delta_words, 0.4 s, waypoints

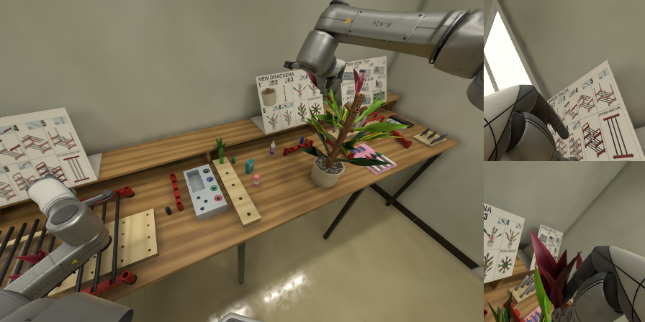R 302 264 642, 32 92 23, 62 -39 68, 0, tips 17 40 134, 18 61 135, 7 49 68, -11 46 60. L -553 451 349, -55 68 48, 63 72 -30, 14, tips 15 -29 134, 17 -72 135, 7 -47 80, -11 -44 71. Base. Camera 712, 0 69 73, 100 0 0

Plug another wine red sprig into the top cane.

R right 37 up 2 away 9 tipaway 1 cw 7 tipright 5 open 1t500510496i501490496m500500500r500499501 L right 0 close 1t500500500i500500500m500500500r500501500 B500500500
